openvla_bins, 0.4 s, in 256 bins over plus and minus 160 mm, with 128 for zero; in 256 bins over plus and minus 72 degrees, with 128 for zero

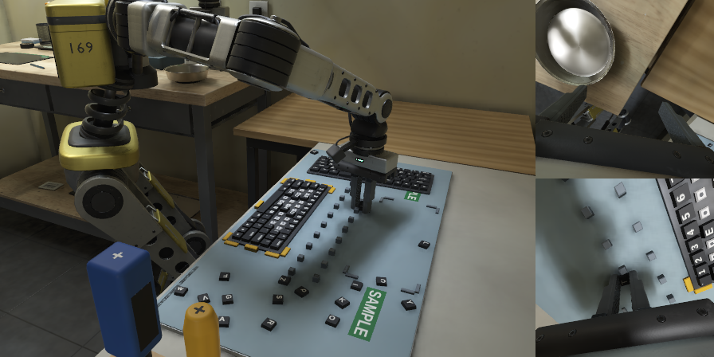R 191 53 897, 0 90 43, -75 -28 60, 16. L -174 -403 1361, 0 90 43, 98 8 -18, 110. Base. Camera 452, 0 -90 -43

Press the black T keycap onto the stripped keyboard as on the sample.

123 115 122 128 127 127 35 128 128 128 128 128 128 255 128 128 128
